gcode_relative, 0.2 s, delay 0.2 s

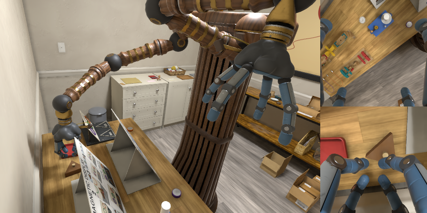R 822 -136 109, 0 1 -100, 84 54 0, 33, tips 0 -26 179, 26 0 179, 0 27 179, -27 0 179. L 490 506 582, 21 -1 -98, 0 -100 1, 195, tips 0 110 179, 110 0 179, 0 -110 179, -110 0 179. Base. Camera 898 710 772, -54 -72 -43, -82 56 10

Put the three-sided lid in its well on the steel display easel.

T1 G91 G1 X-0.8 Y13.6 Z-19.4 A0.0 B0.2 C4.4 S33.9
T2 G91 G1 X0.3 Y0.8 Z-0.4
